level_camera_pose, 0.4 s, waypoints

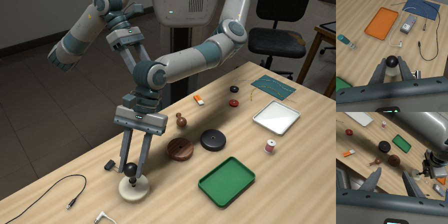R -69 440 650, 46 76 -46, -41 -28 -87, 70. L -102 546 371, -22 82 -53, -95 -7 30, 38. Camera 647, 0 67 74, 100 0 0
R483610413546576454459472413070 L474636343478582447405493530038

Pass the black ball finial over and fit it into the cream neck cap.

L474639343478582447405493530028
